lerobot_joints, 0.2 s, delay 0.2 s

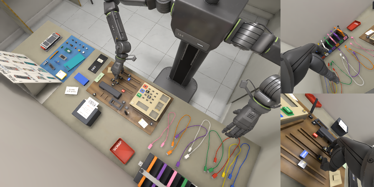R joints 73 77 -106 127 26 -49 75, 429 -286 874, 1 1 -100, 100 4 1, 14, tips 15 21 91, 14 58 92, 6 37 62, -8 34 56, -18 33 50. L joints 135 89 -114 131 79 -77 43, 423 332 1130, 0 0 -100, -100 0 0, 81, tips 13 10 103, 18 -89 104, 3 -90 105, -11 -90 102, -24 -88 86. Torso joints 752. Base. Camera 711 111 1738, -28 -23 -93, -58 81 -3
{"right_j1.pos": 73.0, "right_j2.pos": 77.4, "right_j3.pos": -106.4, "right_j4.pos": 126.7, "right_j5.pos": 26.1, "right_j6.pos": -48.8, "right_j7.pos": 74.6, "right_grip.pos": 17, "right_thumb_x.pos": 14.5, "right_thumb_y.pos": 20.9, "right_thumb_z.pos": 90.9, "right_index_x.pos": 14.1, "right_index_y.pos": 58.4, "right_index_z.pos": 91.8, "right_middle_x.pos": 5.5, "right_middle_y.pos": 36.6, "right_middle_z.pos": 62.1, "right_ring_x.pos": -8.0, "right_ring_y.pos": 34.2, "right_ring_z.pos": 55.7, "right_little_x.pos": -18.2, "right_little_y.pos": 32.8, "right_little_z.pos": 50.4, "left_j1.pos": 134.6, "left_j2.pos": 88.8, "left_j3.pos": -114.5, "left_j4.pos": 130.7, "left_j5.pos": 79.0, "left_j6.pos": -77.2, "left_j7.pos": 43.1, "left_grip.pos": 100, "left_thumb_x.pos": 12.6, "left_thumb_y.pos": 10.4, "left_thumb_z.pos": 103.3, "left_index_x.pos": 17.7, "left_index_y.pos": -89.1, "left_index_z.pos": 104.2, "left_middle_x.pos": 3.4, "left_middle_y.pos": -89.5, "left_middle_z.pos": 105.2, "left_ring_x.pos": -10.5, "left_ring_y.pos": -90.1, "left_ring_z.pos": 102.1, "left_little_x.pos": -23.7, "left_little_y.pos": -87.9, "left_little_z.pos": 85.7, "t1.pos": 752.3, "forward.pos": 0.0, "left.pos": 0.0, "turn_left.pos": 0.0}

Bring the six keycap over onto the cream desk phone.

{"right_j1.pos": 71.7, "right_j2.pos": 74.3, "right_j3.pos": -110.0, "right_j4.pos": 123.6, "right_j5.pos": 20.8, "right_j6.pos": -47.6, "right_j7.pos": 79.2, "right_grip.pos": 18, "right_thumb_x.pos": 14.5, "right_thumb_y.pos": 20.8, "right_thumb_z.pos": 90.9, "right_index_x.pos": 14.1, "right_index_y.pos": 58.4, "right_index_z.pos": 91.8, "right_middle_x.pos": 5.5, "right_middle_y.pos": 36.8, "right_middle_z.pos": 61.7, "right_ring_x.pos": -8.0, "right_ring_y.pos": 34.2, "right_ring_z.pos": 55.8, "right_little_x.pos": -18.1, "right_little_y.pos": 32.8, "right_little_z.pos": 50.5, "left_j1.pos": 134.5, "left_j2.pos": 88.8, "left_j3.pos": -114.6, "left_j4.pos": 130.8, "left_j5.pos": 78.7, "left_j6.pos": -77.0, "left_j7.pos": 43.2, "left_grip.pos": 100, "left_thumb_x.pos": 12.6, "left_thumb_y.pos": 10.4, "left_thumb_z.pos": 103.3, "left_index_x.pos": 17.7, "left_index_y.pos": -89.1, "left_index_z.pos": 104.2, "left_middle_x.pos": 3.4, "left_middle_y.pos": -89.5, "left_middle_z.pos": 105.2, "left_ring_x.pos": -10.5, "left_ring_y.pos": -90.1, "left_ring_z.pos": 102.1, "left_little_x.pos": -23.7, "left_little_y.pos": -87.9, "left_little_z.pos": 85.7, "t1.pos": 753.7, "forward.pos": -0.1, "left.pos": -0.2, "turn_left.pos": 0.0}
